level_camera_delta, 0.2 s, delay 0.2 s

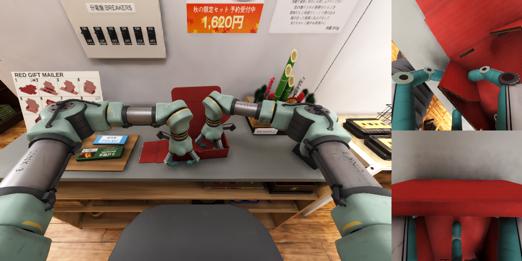R 70 499 434, 0 100 1, -40 1 -91, 38, tips 0 -29 130, 23 13 129, -23 13 130. L -56 483 343, 0 100 0, -10 0 99, 47, tips 0 32 133, 27 -16 133, -27 -15 133. Base. Head 0 42. Camera 498, 0 67 74, 100 0 0

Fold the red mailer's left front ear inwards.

R500510497499500500506t500499502i503502503m496502503 L455435496500500500499t500500500i500500500m500500500 B500500500
